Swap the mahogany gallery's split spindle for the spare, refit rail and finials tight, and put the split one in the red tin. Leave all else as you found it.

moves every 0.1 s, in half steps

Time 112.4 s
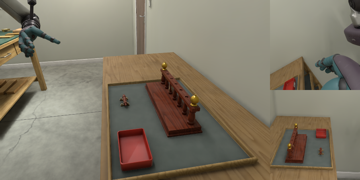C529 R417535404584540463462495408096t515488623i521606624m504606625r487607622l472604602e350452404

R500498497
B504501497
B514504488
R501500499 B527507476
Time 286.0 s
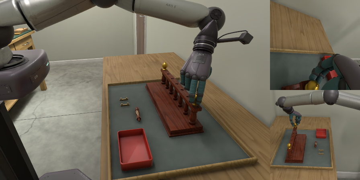C529 R549567357500600500457500410023t515528624i523566625m506566624r490543556l478542551e475491405

R496498502500362500500t500492500i500507500m500508500r500498504l501498503
R494498500500358500500t500495500m500504501l501498505
R496498499499358499500r500499506l500499503
R496500499499358499500r500499505
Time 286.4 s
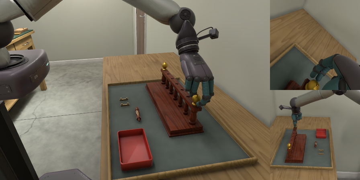C529 R549567357499600501537501407036t515522624i523572625m506573625r490541561l478540555e464473411

R496500499499362499500r500499504l500500502
R497496500500376497500r500500502
R497494500500394497500r500500502
R499492501500406497500l500500502e488450304
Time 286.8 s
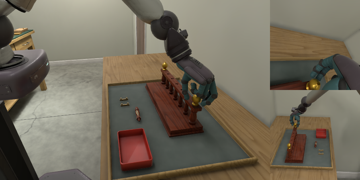C529 R548568357498600500590502456036t515522624i523572625m506573625r490540565l478540557e460456386

R500492500501412499500e487476297
R501492499503414497500e483502292
R501490496503414497500l501500501e478524297
R501492496503408497500e477552301
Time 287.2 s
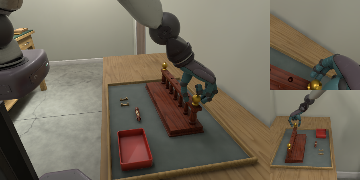C529 R548568358498600499600502506036t515522624i523572625m506573625r490540566l478540559e458454353

R501490496503394497500e480582304
R501492496504380498500
R501490493504370498500
R501492490504364498500
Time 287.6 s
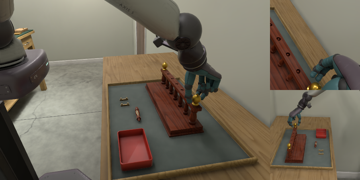C529 R548567358499600499575502566036t515522624i523572625m506573625r490540566l479540559e456470324

R498494490504362498500
R497498492503360500500
R496500493501358501500t500507499i500496499m500497499r500500499
R496500496501372501500t500500501i500499500m500499500r500500501
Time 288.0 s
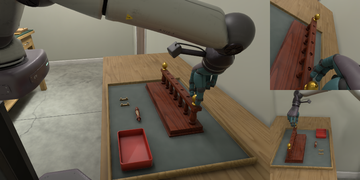C529 R548567357501600499502501600034t515523624i523571625m506572625r490540566l479540559e467491323

R494498497501412501500t501508499i500496499m500496499r500500499l500500499
Rt500504501i500495501m500494501r500500501l500499500
R494496497500484503500t500501500i500500501m500500501
R496498499t500507498i500498499m500498499r500501499l500500499
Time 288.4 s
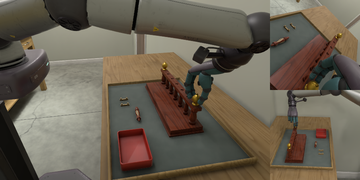C529 R548567357500600500465500594025t515527624i524567626m506567625r490540566l479539559e475499332

Rt502520494i499490497m500491496r500500497l501500497
R497500500500514500500t502525492i499487497m500487496r500500497
R497498503500554500500r500500497l501500497
R497498503499596499500r500500497
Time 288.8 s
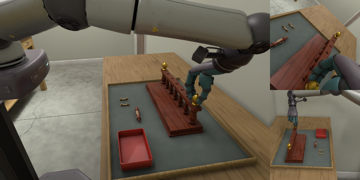C529 R548567356500600500473500596018t516531623i524563624m507565624r490540563l479539556e473498330

R496498504499624499500r500500497l500500498
R496500504500636500500r500500497l500500498
R497500503501640499500m499490496l500501498
R497500503501640499500r500501497l500501498
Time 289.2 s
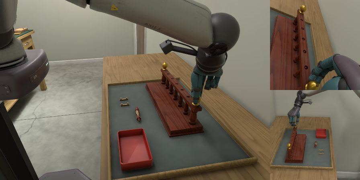C529 R548567357499600499546501589018t515531624i524563625m507565624r491540559l479539553e459480319

R496502504499636499500
R497502503499630499500
R497502503499616499500t504523491r499501499l500501499
R499502501499602499500
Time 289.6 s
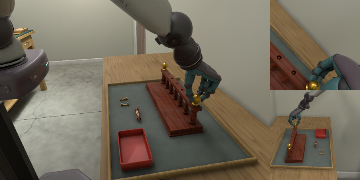C529 R548567357498600500595501531017t514532623i524562624m506565624r490541557l479540552e456459337

R499502501499592499500e520452693
R500502500499586499500t504521492i498492497r500501499l500501499
R500500500497584500500e517500705
R500500500497584500500e515522702
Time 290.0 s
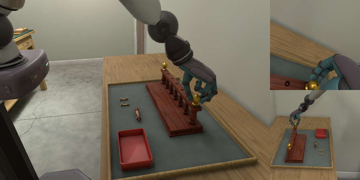C529 R548567357499600501598501479017t516532623i524564624m506565624r490542556l478542551e459453369

R499502499496592502500
R500500497496610502500e510580701
R500500497496626502500
R501498499496636502500t499520493i498490497r500501500
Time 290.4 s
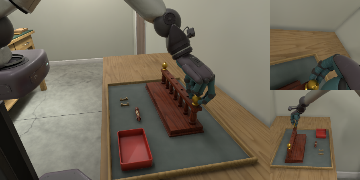C529 R548567357499600502568502426017t518532623i524564624m506565624r490542556l478542551e461463401

R499498499494640500500
R499498499496640502500
R497500500496640502500
R499500501499640501500
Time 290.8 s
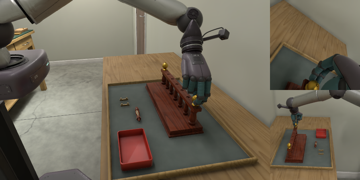C529 R549567357501600500491501400018t516532624i523563624m506565624r490543556l478542550e469483411

R496500502500622503500
R496500502500580503500
hold
R494500503500512503500
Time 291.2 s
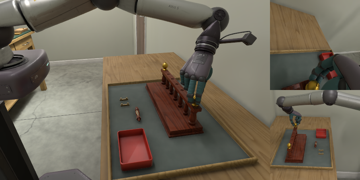C529 R549567356501600499440500420018t515532624i523563624m506565624r490543556l478542550e478495400

hold
R496500504
hold
Rt501518494i499493498m500491497
Rt500508498i500497499m500496499
R497500503501496501500t500499500i500501500m500501500
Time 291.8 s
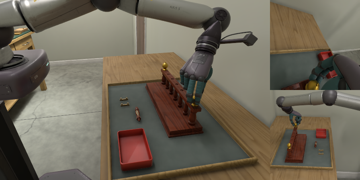C529 R548567356500600499439500421018t516531624i524564625m506565625r490543556l478542550e478496399

R497500503501462501500t500497500i500503500m500503500
R499500504501418501500t500495500i499504500m500504500
R496498504500382500500t499492500i500507500m500506500r500498503l500499503
R496496504500364500500m500506500r500497504
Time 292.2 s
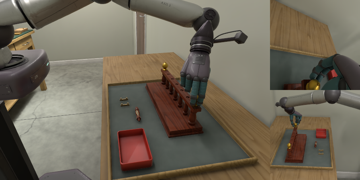C529 R549567357500600501471501404029t515526624i523569625m506570625r490542557l478542551e473488408

R494496503499358499500i500503501m500502501r500498506l501498506
R496498502499356499500t500498501l500499503
R494500500499358499500l501498503
R494500500499358499500r500500502l501499503
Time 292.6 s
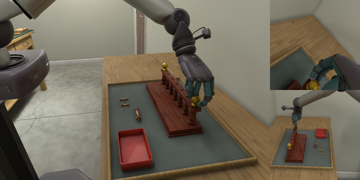C529 R548568357499600501551501414036t515521624i523572626m506572626r490540563l478539556e462469408

R496498502499372499500r500500502
R499494501500390497500r500500502
R500492503500404497500r500500502l500500501
R500492500500410497500e485472298
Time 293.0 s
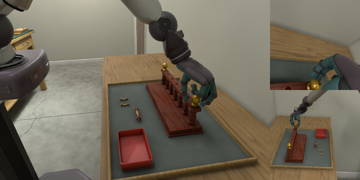C529 R547568357498600500594502465036t515521625i523572626m506572626r490540565l479539559e460454379

R500490500500412497500e483496295
R500490497501414499500e480520298
R501492499501410499500e478546302
R501492499503396497500e478578302
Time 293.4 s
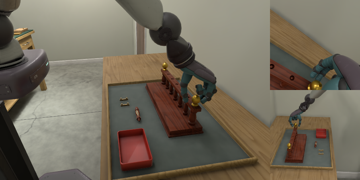C529 R547568358498600499599502516036t515521625i523572626m506572626r490540566l479539559e457455347

R500492497503382497500
R501490493504370498500
R501490490504364498500
R500494492504360498500
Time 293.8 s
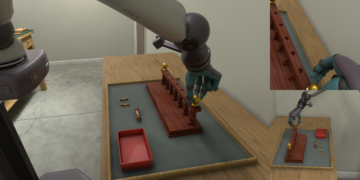C529 R547567358499600498564502577036t515521625i523572626m506572626r490540566l479539559e456474321

R498496493504358498500t500502500i500499500m500499500
R497498494503358500500t500508499i500496499m500496499r500500499
R496500496501366501500t500502500i500499500m500499500r499500500
R494500497501404501500t501508498i500495499m500496499r500500499l500501499
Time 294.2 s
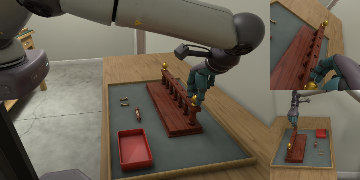C529 R548567357501600500487501599029t515525624i523569625m506570625r490540565l479539559e469494325

R494498500500446503500t500499500i500495500m501495500r500500501l500501500
Rl500500501
Ri500497500m500496500
Ri500496500m500495500
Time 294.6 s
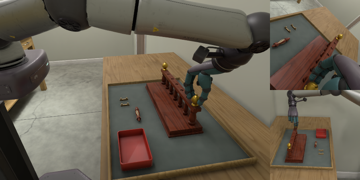C529 R547567357500600500464500593025t515524624i523564625m507565625r490540566l479539560e474499332

R497500500500508500500i500496500
R499500501500546500500t500505499i500499500m500499499r500500499l500500499
R497498500499590499500t501515497i499497499m499496498r500500497l500500498
R497498500499624499500t502523493i499492497m499492496l501500497
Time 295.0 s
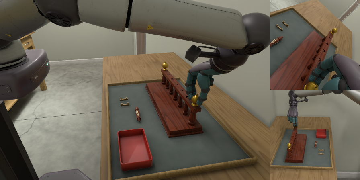C529 R548567357499600499485501599020t515527624i523562625m506562624r490540565l478539559e470495326

R494496503501638499500t503524492i498489496m499490496r500500497
R496498504501642499500t504524492i498487495m500488495r500500497l501501497
R494498506501642499500i498488496r500500497
R494498506501638499500r500500497l500500498
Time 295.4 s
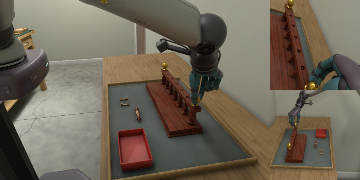C529 R548567357499600499562502579018t513528624i523561625m506561624r490540561l479540555e456475320

R494500506500632497500m499489496r500500497l500500498
R496500504500618497500
R496500504499604499500t506524492r500501498l500501498
R496500504499594499500e520446696
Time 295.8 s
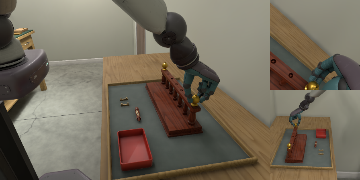C529 R548567357499600500598501519018t512529624i523561625m505561625r490540558l479540553e456456344

R496500504499588499500
R497500506499586499500t507524492r500501498l500501499
R497498506499586499500e515520705
R499500504499592499500
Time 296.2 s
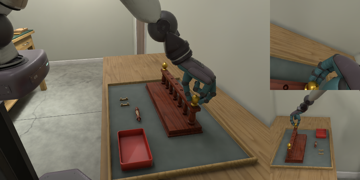C529 R548567357499600500595501468017t513529624i523561625m505562625r490541556l478541552e459453377

R499500504497608500500t507523492i498487495m500488495r499502499l500501499
R500498506497624500500
R502498507497636500500
R502498507497640500500
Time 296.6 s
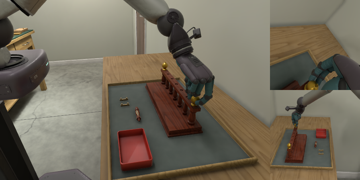C529 R548567356499600501553501415018t515529624i523562625m506561625r490543556l478542551e462468407

R502498507497640500500
R500498506497640500500
R499498504497642500500
R497498503499628501500
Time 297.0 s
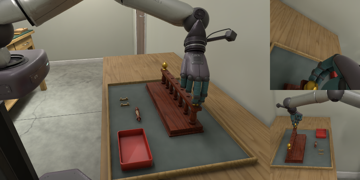C529 R548567357501600500474500404018t516529624i523562625m506561625r490543556l478542551e472488409

R496498502500586503500t503523492m500490495
hold
hold
R496498502500504500500
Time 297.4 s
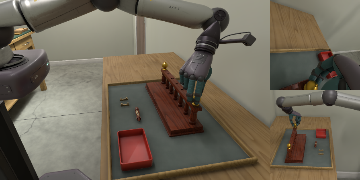C529 R548567357499600500440499420018t517529624i523562625m506561624r490543556l478542551e478496400

hold
hold
Rt501521493i498487495m499491496
R497498500500494500500t500510497i499494498m500496498
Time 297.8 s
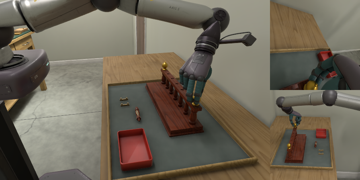C529 R548567357500600500440499420018t517529624i523562625m506561625r490543556l478542551e478496400

R497498500500456500500t500499500i500501500m500501500
R499498501500410500500t500497500i500503500m500503500
R499498501500376500500t500496500i500504500m500504500
R499498501500362500500t499492500i500508500m500510500r500499502l500499501
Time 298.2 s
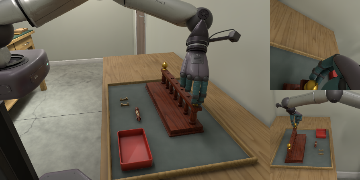C529 R548567357500600500486500401026t516525624i523566625m506565625r490543556l478542551e472487409

R497498500500358500500t499495500i500508500m501510500r500498506l501498505
R496498499500358500500i500505500m500506500r500499504l501497505
R496500499500358500500i500501500r501497504l500499504
R496500499499362499500r500498504l500500503
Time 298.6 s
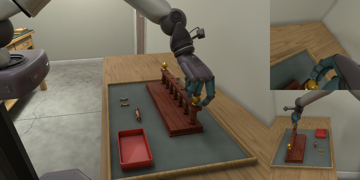C529 R548568357498600501563502423037t516521624i523573625m506573625r490540562l478540556e462468408

R497498500500376497500
R497494500500394497500r500500502
R500492500501406496500r500500502l501500501
R500492500503412497500r500501502e487476294
